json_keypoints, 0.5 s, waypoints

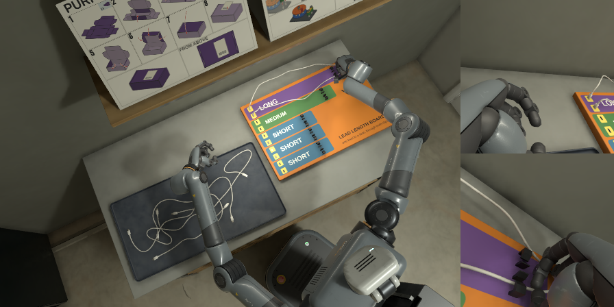R 508 -744 23, -6 -7 -100, 76 -65 0, 0, tips 18 38 108, 24 52 110, 6 45 64, -14 42 56. L 693 -87 117, -41 -65 -64, -90 39 17, 9, tips 17 -29 108, 26 -65 109, 6 -44 75, -13 -40 67. Base. Camera 325 154 1508, 22 -19 -96, -78 -62 -5
{"right": {"points": [515.9, -736.2, 142.3, 500.9, -738.0, 22.8, 516.1, -750.9, 22.8], "thumb": [17.7, 37.7, 108.3], "index": [24.3, 52.0, 109.9], "middle": [5.6, 45.1, 63.6], "ring": [-13.5, 42.5, 56.2]}, "left": {"points": [741.6, -9.3, 193.8, 679.9, -81.4, 119.0, 706.2, -92.9, 114.0], "thumb": [17.3, -28.6, 107.6], "index": [25.6, -64.7, 108.9], "middle": [5.6, -43.7, 74.9], "ring": [-13.1, -40.2, 66.7]}, "base": [0.0, 0.0, 0.000]}

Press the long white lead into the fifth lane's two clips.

{"right": {"points": [507.5, -730.8, 140.0, 492.2, -732.3, 20.6, 507.4, -745.3, 20.5], "thumb": [17.7, 35.7, 106.8], "index": [24.8, 56.5, 108.4], "middle": [5.6, 44.5, 71.8], "ring": [-13.5, 41.4, 62.4]}, "left": {"points": [741.6, -9.7, 194.0, 679.6, -81.7, 119.2, 706.3, -93.2, 114.1], "thumb": [17.4, -28.7, 107.6], "index": [25.9, -65.6, 109.0], "middle": [5.6, -43.9, 74.9], "ring": [-13.2, -40.2, 66.2]}, "base": [0.0, 0.0, -0.001]}
